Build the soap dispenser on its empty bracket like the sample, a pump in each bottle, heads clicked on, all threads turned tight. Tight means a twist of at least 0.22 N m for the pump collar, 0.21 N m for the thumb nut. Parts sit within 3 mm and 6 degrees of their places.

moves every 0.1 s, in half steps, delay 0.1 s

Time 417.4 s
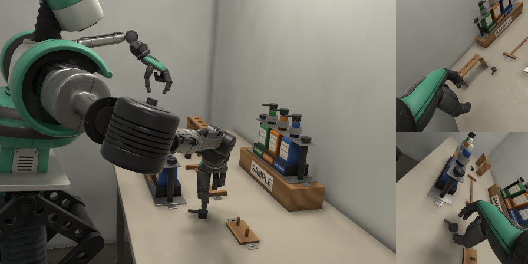C516 R513611482500600500496500600043t515518625i523577626m506576626r490541566l479539560e485541383 L467566629500600500400500493045t515483624i524423625m506423626r490460566l478461559e363534607

Rt500504499i500498499m500497499r500500498l500500498
Rt500501500m500499500r500500501l501500500
Rr500500501
Rm500501500l500500501
Rt500499500
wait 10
R500516500
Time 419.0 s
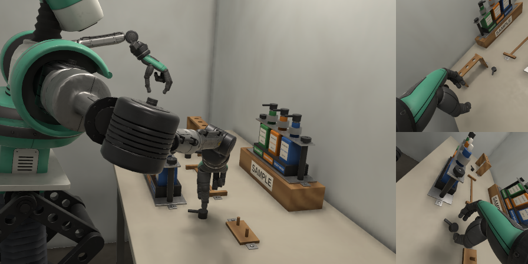C516 R513611482500600500496500600040t515519624i523574625m506574625r490541566l478539560e485541383 L467566629500600500400500493045t515483624i524423625m506423626r490460566l478461559e363534607

R499532502498500499500t500503500i500498500m500498500
R499540502t500505500i500496500m500495500
R500538500t500505500
R500524500t500505500i500496500m500495500
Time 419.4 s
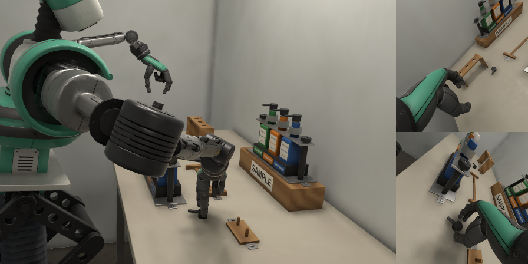C516 R513618482500600499496501600034t515523624i523571625m506571625r490541566l478539560e486542384 L467566629500600500400500493045t515483624i524423625m506423626r490460566l478461559e363534607

Rt500504500i500496500m500495500
Rt500504500m500495500
Rt500504500i500497500m500495500
Rt500504500i500497500m500495500
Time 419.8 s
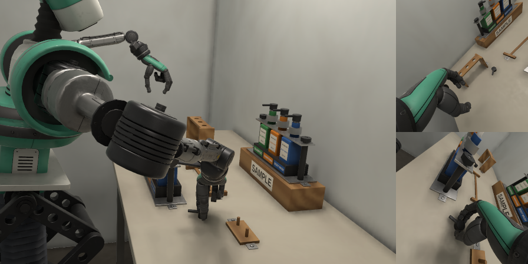C516 R513620482500600500496500600024t515527624i523567625m506565625r490541566l478539560e487543385 L467566629500600500400500493045t515483624i524423625m506423626r490460566l478461559e363534607

Rt500505500i500496500m500495500
Rt499499500m500501500
Ri500499500
Rt501512496i500497499m500494497r500500499l500500499
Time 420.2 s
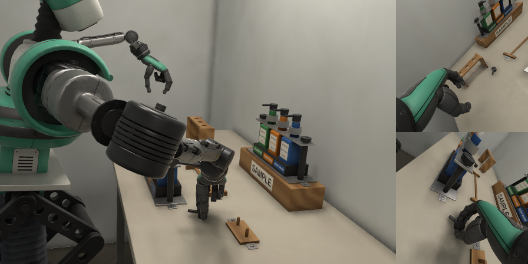C516 R513620482500600500496500600021t515527625i524564625m506564626r490541566l478539560e487543385 L467566629500600500400500493045t515483624i524423625m506423626r490460566l478461559e363534607

Rt502524493i499493498m500488496r500500497l501500497
Ri499492498
Rt502520494i499491497r500500497l501501497
R500498500m499489495r500500497l501501497
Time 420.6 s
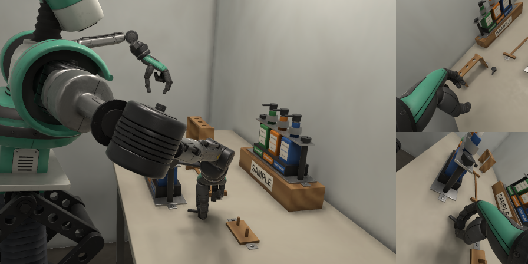C516 R513620482500600500496500600017t515531624i524565625m507563626r490540563l479539557e487543385 L467566629500600500400500493045t515483624i524423625m506423626r490460566l478461559e363534607

R500484500
R499466502i498491497r500500497l500500498
R493436507500496500500r500500497l500500498
R487410518500492500500
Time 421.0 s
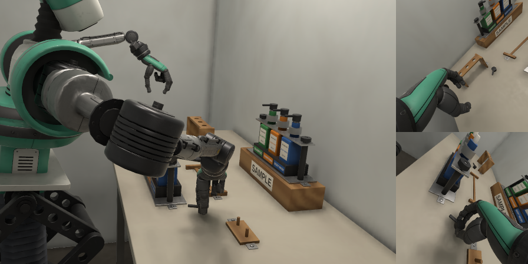C516 R513613483500600500495500600017t516531624i524564625m506563625r490540559l479540554e486542384 L467566629500600500400500493045t515483624i524423625m506423626r490460566l478461559e363534607

R474394533499488502500r500501497l500501498
R463390548499486502500t502522492i498490497m500488495
R454394558500484500500t502524491i498488497m500487495e536480532
R447402566500482500500t502527489i498487496m500486494r499501499l500501499e544480542
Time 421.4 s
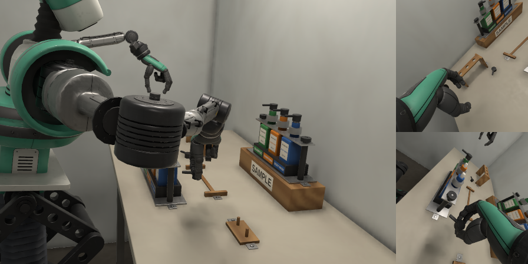C516 R507593490500600500487501599017t516531624i524564625m506563625r490541557l479541552e488540386 L467566629500600500400500493045t515483624i524423625m506423626r490460566l478461559e363534607

R441412571500480500500t502524491i498488496m499487494e553480559
R438422577501478503500t501518494i499491497m499489496r499501499l500501499
R439436575502478501500r500501499
R444452571500478500500
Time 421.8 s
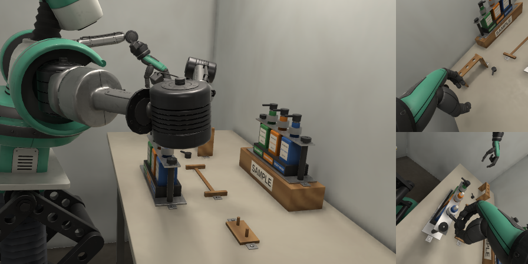C516 R494575505500600499472501596017t516531624i524564625m506563625r490542556l478542551e499536398 L467566629500600500400500493045t515483624i524423625m506423626r490460566l478461559e363534607

R458476552500482500500
R475494529502488501500
R488502511
R496502502
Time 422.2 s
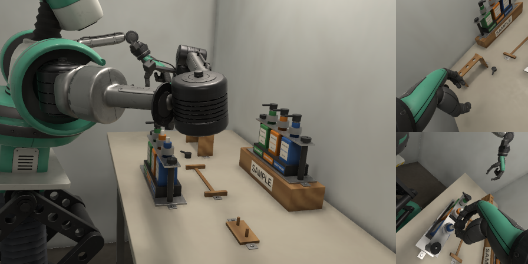C516 R486570515500600499461501592017t516531624i524564625m506563626r490543556l478542551e506534411 L467566629500600500400500493045t515483624i524423625m506423626r490460566l478461559e363534607

hold
hold
hold
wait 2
R499508497504496500500
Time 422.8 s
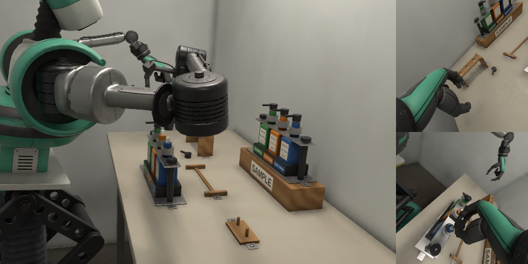C516 R486571515500600500461500592017t516531624i524564625m506563626r490543556l478542551e506534411 L467566629500600500400500493045t515483624i524423625m506423626r490460566l478461559e363534607

R500516496509494501500
R500524496e493508484
R501526498504498500500e496504488
R500526500
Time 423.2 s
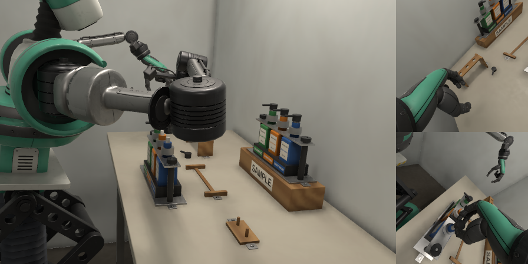C516 R486574514500600504459496591017t516531624i524564625m506563626r490543556l478542551e505536409 L467566629500600500400500493045t515483624i524423625m506423626r490460566l478461559e363534607

R500526500
R500524500
R499528497t501521493i498490497m500488495
R499524497t502524491i498489496m500487494
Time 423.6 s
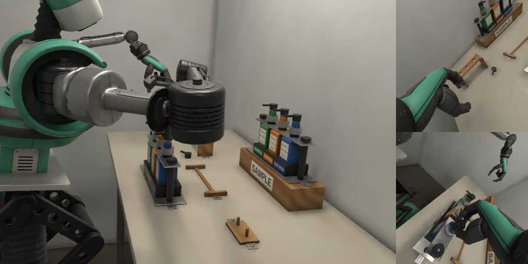C516 R486578515500600505458495591016t516531624i524563625m506562625r490543556l478542551e505537408 L467566629501600500400501493045t515483624i524423625m506423626r490460566l478461559e363534607

Rt503526490i498487496
Rt504526490
hold
hold
R499516497497510501500t504527489i497487495
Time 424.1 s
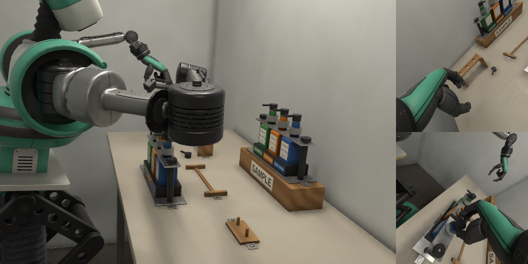C516 R486579515500600506458495591014t515532624i524563625m506560624r490543556l478542551e505537408 L467566629500600500400500493045t515483624i524423625m506423626r490460566l478461559e363534607

R498516499497520501500t504528489i497486495m499488495
R498516499497526501500
R499516497499522502500t505528488
R501516498499498502500
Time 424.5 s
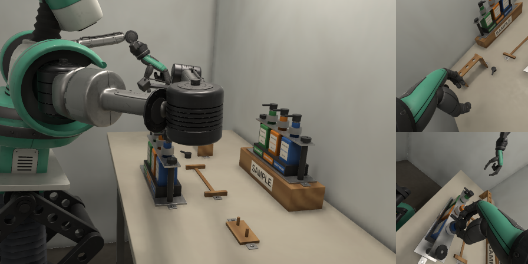C516 R486580515501600505471495596014t513532624i523563624m505561624r490543556l478542551e504537407 L467566629501600500400501493045t515483624i524423625m506423626r490460566l478461559e363534607

R501518498497474501500
R501518498497462501500
R500518500497464501500t504529488i499487496m500487495
R498516499497488501500
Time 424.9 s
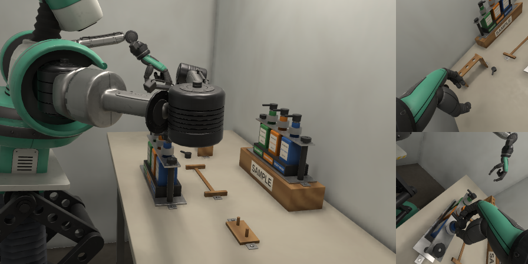C516 R486580515500600506455495589014t516533624i523564624m505560624r490543556l478542551e505538408 L467566629501600500400501493045t515483624i524423625m506423626r490460566l478461559e363534607

R498514499499512502500
R499510497499514502500
R499510497
hold
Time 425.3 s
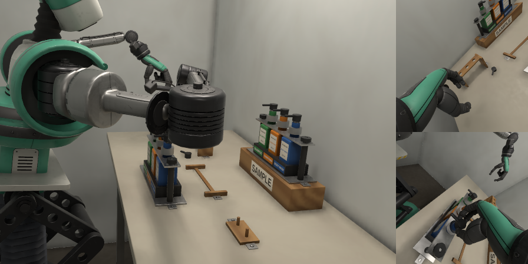C516 R486580514499600505458495591014t515533624i524564625m505560624r490543556l478542551e505539408 L467566629501600500400501493045t515483624i524423625m506423626r490460566l478461559e363534607

hold
Rt503522492i498490497m500490496
Rt501508498i499497499m500496499
Rt500499500i500501500m500501500
Rt500499500i500501500m500501500
Rt500498500i500502500m500502500
Rt500498500i500502500m500502500
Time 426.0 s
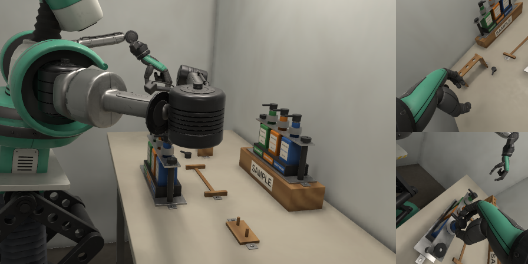C516 R486581514499600505458495591018t515531624i524565625m505562625r490543556l478542551e505539408 L467566629500600500400500493045t515483624i524423625m506423626r490460566l478461559e363534607

Rt500494500i500506500m500507500r500499502l500499501
Rt500493500i500507500m501508500r500497503
Ri500504500r500498506l501498505
Ri499500501m501503501r500499504l501499504
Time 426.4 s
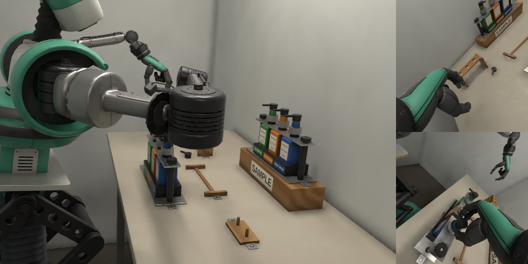C516 R486582514499600505458495591028t515526624i524571625m505568625r490541557l478541551e505539408 L467566629500600500400500493045t515483624i524423625m506423626r490460566l478461559e363534607

Rr500500503l501499506
R500494500r500500502
R500490500t500499501r500500502l500499504e501488503
R500492500r500500502l500500502
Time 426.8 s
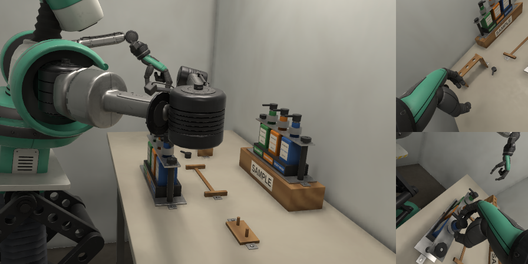C516 R486582514499600505458495591033t515523624i524571626m506571626r490540562l479539558e505539408 L467566629500600500400500493045t515483624i524423625m506423626r490460566l478461559e363534607

R500496500498500499500m500501500r500500502l500500501
R497492501494500498500r500500502
R496486502491500499500t500504500i500496500m500497500r500500502
R498488503494500498500t500509500i500490500m500491500
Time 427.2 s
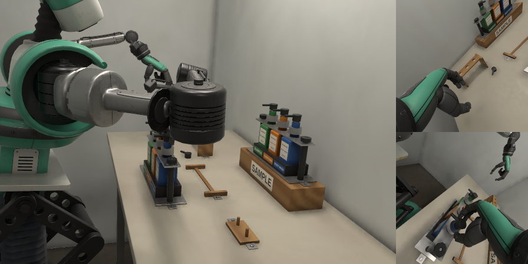C516 R486580514500600503458498591034t515522625i523571626m506571626r490540565l478539559e506537409 L467566629500600500400500493045t515483624i524423625m506423626r490460566l478461559e363534607

Rt500503499i500498499m500499499
Rt501508499i500496499m500497499r500500499l500500499
Rt500500499m500496500r500501500l501500500
Rt500499500i500501500m500496500
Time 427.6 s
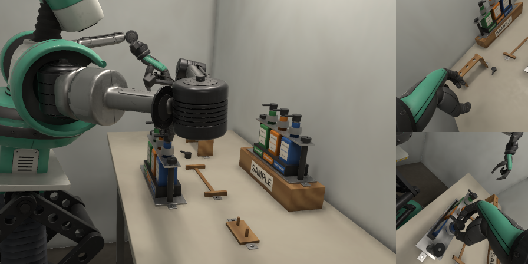C516 R486579515500600500458500591024t515528624i524566625m506567625r490540566l478539559e506536411 L467566629500600500400500493045t515483624i524423625m506423626r490460566l478461559e363534607

Ri500501500m500496500r500500501l500500501
Rt501505500i500499500m500501500
Rt501510498i500496499m500499499r500500497l500500498
R500496500t501507499i500497500m500500499
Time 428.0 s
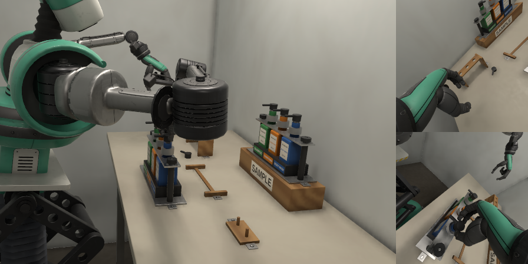C516 R486579515500600500458500591021t515528624i524565625m506564626r490540566l478539560e506536411 L467566629500600500400500493045t515483624i524423625m506423626r490460566l478461559e363534607

Ri499497500m500497499l501500497
R500496500t500506499i499496499r500500497l501500497
Rt500507499i499495499m500496499
Rt500508498r500500497l500500498
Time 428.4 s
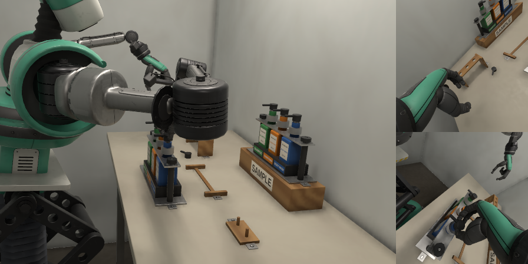C516 R486578515500600500458500591020t515529624i524565626m506565625r490540563l479539557e506536411 L467566629500600500400500493045t515483624i524423625m506423626r490460566l478461559e363534607

Rt500509498m500496499r500500497l500500498
Rl500501498
Ri499495498m500495498r500501497l500501498
Rt500507498i500496499m500496499r500501499 L500500500500498500500
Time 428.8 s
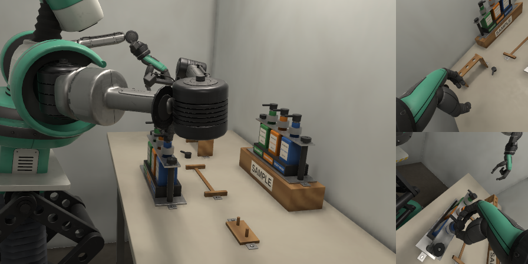C516 R486578515500600500458500591019t515530625i524564626m506564626r490540559l479540553e506536411 L467566629500600500400500493045t515483624i524423625m506423626r490460566l478461559e363534607

R500500500t500502500i500499500m500499500r500500501l500499500 L502502497500490500500
R500502500t500499500i500501500m500501500l500499501 L507508493500480500500t500498500i500503500m500502500
Rt500499500i500502500m500502500 L518520483500462500500t501493499m500504499
Rt500498500i500502500m500502500 L529532473502446501500t500498500i500502500m500502500
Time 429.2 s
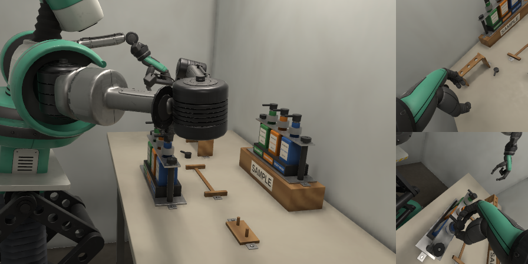C516 R486578515500600500458500591022t515528625i524565626m506565626r491540559l478539553e506536411 L468567628500600500402500483043t515482624i524424625m506424626r490460566l478461559e363534607

Rt500498500i500503500m500503500 L539544465502436501500
R500498500t500495500i500505500m500505500r500500501l500500501 L546550461500432500500
R500486500t500495500r500500503l500500503 L549556455500430500500t500501500
R502472497500502500500r500500504 L552558455501432498500e586492514
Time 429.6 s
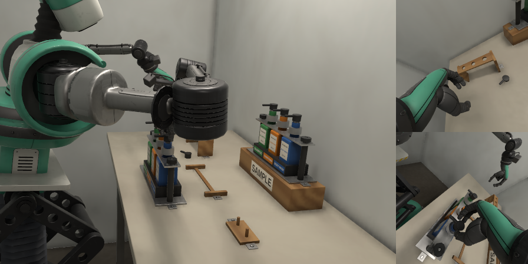C516 R486578515500600500458500591030t515525625i524570626m506569626r491540560l478539554e506536411 L477577620500600500420499440040t515481624i523426625m506426626r490460566l478461559e369534609

R515458488500510500500l500500503 L553562453501436498500
R532450475500520500500i500501500m500501500 L556564452501440498500
R558456456499530502500t500494500i500506500m500506500r500500502l501500502 L559572447500448500500
R578466440500534500500 L563578445502458501500
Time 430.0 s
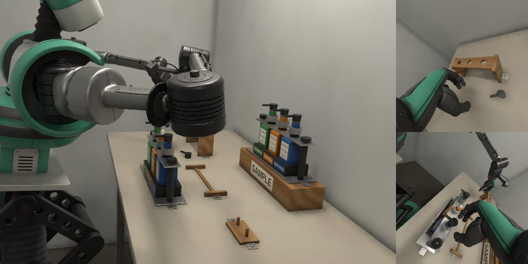C516 R491569511500600500467500594034t515522625i524572626m506572626r491540563l478539558e505533408 L488591610500600500455500411040t515481624i523426625m506426626r490460566l478461559e390534610

R589478431500536500500r500500502l501500502 L560580446502474501500e603524475
R592484428500536500500l500500501 L553576453e580524475
R594488429500536500500 L536556469
R591492430498534499500 L518538483
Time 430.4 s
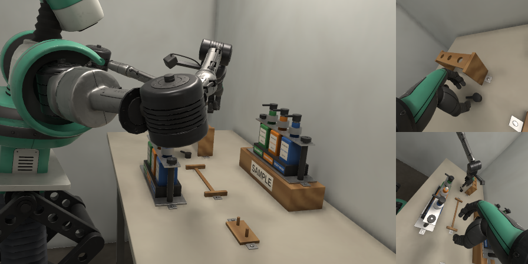C516 R512564495500600501497499600045t515517625i524577626m506577626r491540566l479539559e494534392 L501609599499600500469500405040t515481624i523426625m506426626r490460566l478461559e415540605

R591496430498534499500 L506518494
R592498428498534499500 L501506498
R595498428498536499500
R594500429500536500500
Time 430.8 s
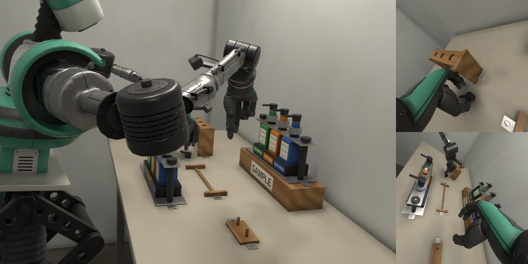C516 R530564482500600500519500598045t515517625i524577626m506577626r491540566l479539559e489535387 L502611598500600500469500405040t515481624i523426625m506426626r490460566l478461559e416542604

R592502428500536500500
R591504430498536499500
R583502436498534499500
R571502448499532497500
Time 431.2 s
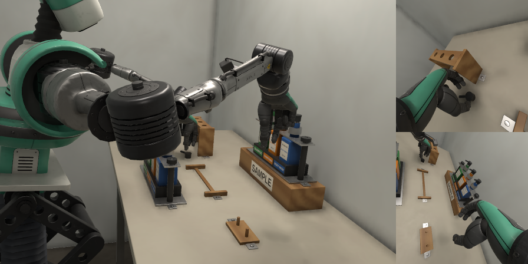C516 R550564467499600500544500590045t515517625i524577626m506577626r491540566l479539559e486535384 L502611598500600500469500405040t515481624i523426625m506426626r490460566l478461559e416542604

R550502463499526497500
R527502479498518499500
R511500493
R503498499
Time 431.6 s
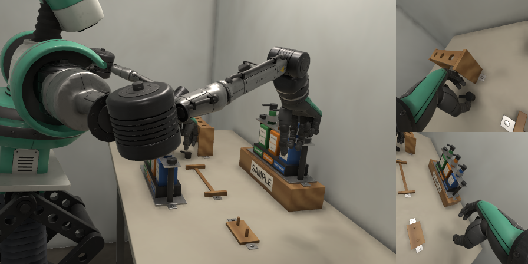C516 R559565459499600500559501581045t515517625i524577626m506577626r491540566l479539559e486536384 L502611598500600500469500405040t515481624i523426625m506426626r490460566l478461559e416542604

R499498502501500498500
hold
hold
L497516498
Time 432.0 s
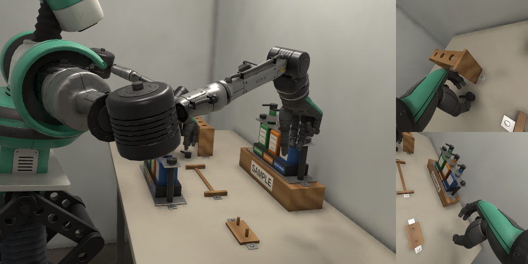C516 R559565460500600500559500581045t515517625i524577626m506577626r491540566l479539559e486536384 L502611598500600500469500405040t515481624i523426625m506426626r490460566l478461559e416541604

L497532498t500498500i500503500m500504499
R500500500 L497540498t500495500i500505500m500506499
L498536499i500505500
L498522499t500496500i500505500m500504500
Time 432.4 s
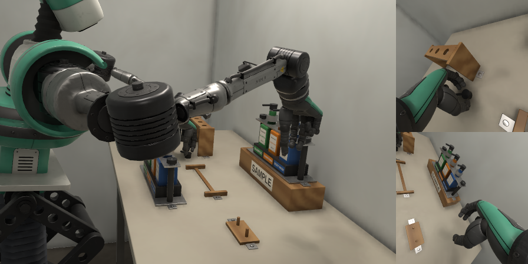C516 R559565460500600500559500581045t515517625i524577626m506577626r491540566l479539559e486536384 L501618598499600500469500405033t515478624i524429625m506430625r490460566l478461559e416544604

L500506500t500496500i500505500m500504500
Li500505500m500504500
Lt500496500i500505500m500504500
Lt500496500i500505500m500504500
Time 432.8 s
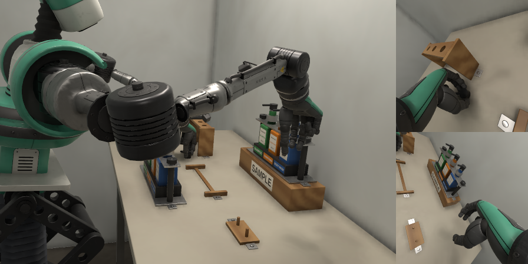C516 R559565460500600500559500581045t515517625i524577626m506577626r491540566l479539559e486536384 L501619598500600500469500405024t515474624i524435625m506435625r490460566l478461559e417545603

Lt500496500i500506500m500504500
Lt500501500i500500499m500504500
Lt500494499i500503499m500501500
Lt501488497i499505498m500502498r500499498l501500498
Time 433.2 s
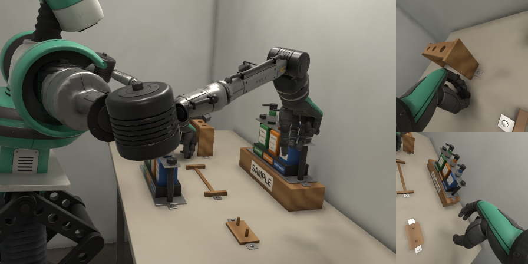C516 R559565460500600500559500581045t515517625i524577626m506577626r491540566l479539559e486536384 L501619598500600500469500405021t515474625i524438625m506438625r490460566l478461559e417545603

Lt502483495i499507498m500504497r500500497
Lm500506497l501499497
Lt501486496i499509498m500507498r500500497
Lr500500497l500500498
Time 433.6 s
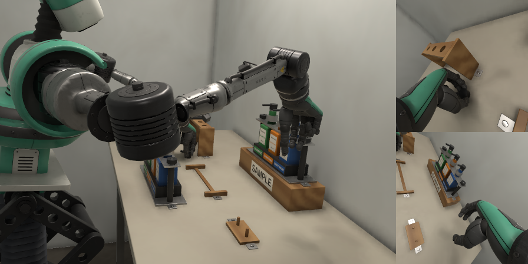C516 R559565460500600500559500581045t515517625i524577626m506577626r491540566l479539559e486536384 L501619598500600500469500405018t515471624i524437625m506437625r490460563l479460556e417545603

L497488501500496500500r500500497l500500498
L492476502500490500500
L471470505500476500500r500500497l500499498e490484505
L449472510500462500500e483486508
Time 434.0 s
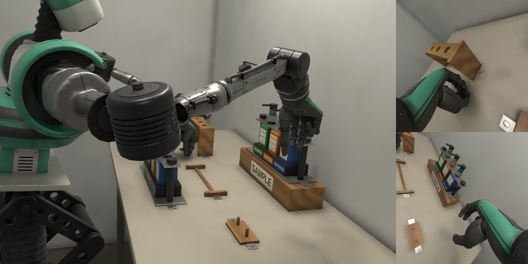C516 R559565460500600500559500581045t515517625i524577626m506577626r491540566l479539559e486536384 L500616598500600500474500403018t515471624i525438626m506437625r491460560l479460554e416545604

L430482513500452500500e474494512
L422496515500446500500t502486496r499499498l500499498e471502512
L426508517500448500500
L437518514501454503500
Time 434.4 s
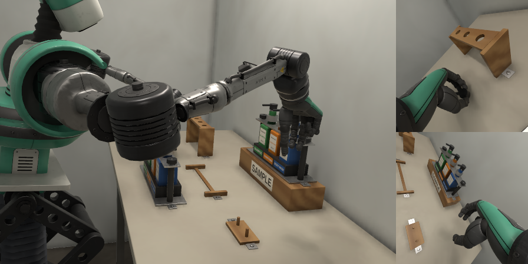C516 R559565460500600500559500581045t515517625i524577626m506577626r491540566l479539559e486536384 L484614601501600500514500401018t515471624i525438626m506437625r490459557l478458552e410544606

L460526508501468503500i498509497r500498499
L482526503500482500500
L496520500
L500510500
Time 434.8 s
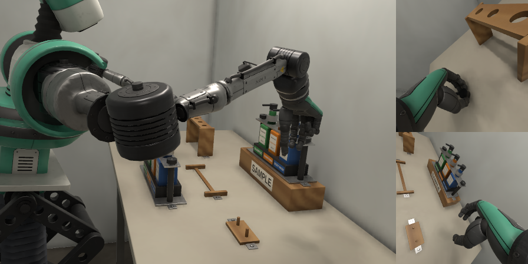C516 R559565460500600500559500581045t515517625i524577626m506577626r491540566l479539559e486536384 L478619602500600500529500404018t515471624i525438626m506438625r490458556l478458551e409546607

L500504500
hold
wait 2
Lt501489498i498506498m500505498
Lt500496499i499502499m500502499
